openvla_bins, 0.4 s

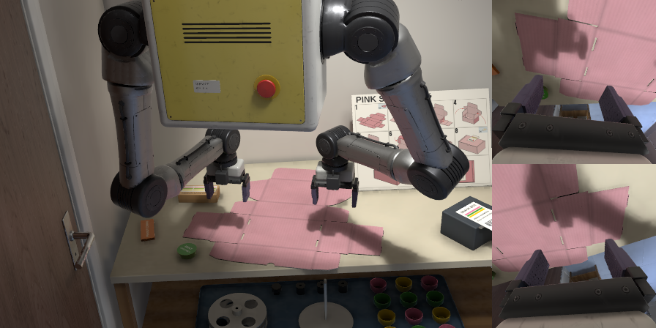R 241 95 1656, 7 87 48, 97 6 -25, 94. L -50 84 1719, 7 87 48, 96 6 -25, 94. Base. Camera 1028, -7 -87 -48

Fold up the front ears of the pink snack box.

130 156 146 128 128 128 123 130 156 146 128 128 128 140 128 128 128
